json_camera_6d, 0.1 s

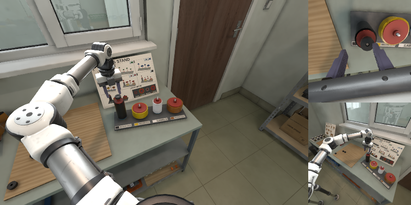R -213 -48 712, 1 73 68, 88 -33 34, 53. Base. Camera 658, 0 -74 -67
{"arm": {"position": [-0.213, -0.048, 0.712], "rotation": [-0.473, -0.596, 0.649, 0.881, -0.329, 0.339], "gripper": 0.053}, "base": [0.000, 0.000, 0.000]}

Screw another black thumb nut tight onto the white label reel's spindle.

{"arm": {"position": [-0.250, -0.037, 0.690], "rotation": [-0.591, -0.546, 0.594, 0.807, -0.409, 0.426], "gripper": 0.052}, "base": [0.000, 0.000, 0.000]}
